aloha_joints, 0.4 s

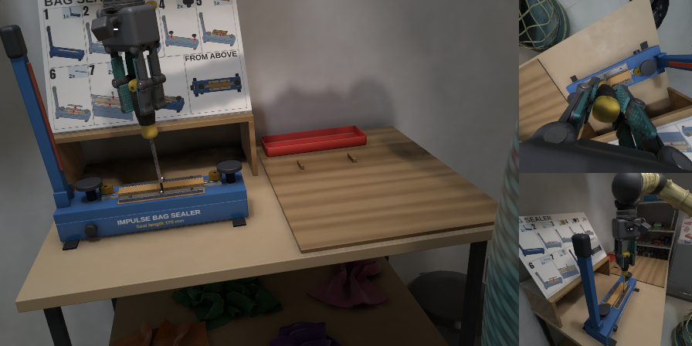R joints 123 21 63 88 -58 -80 -44, 776 -1 241, -1 -1 -100, 98 19 -2, 31. Torso joints 534. Base. Camera 80 422 435, 66 -64 -40, -72 -69 -7
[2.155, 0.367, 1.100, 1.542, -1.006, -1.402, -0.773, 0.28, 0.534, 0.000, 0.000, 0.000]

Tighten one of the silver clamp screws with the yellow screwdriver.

[2.240, 0.315, 0.954, 1.543, -0.905, -1.299, 0.045, 0.00, 0.533, 0.000, 0.000, 0.000]
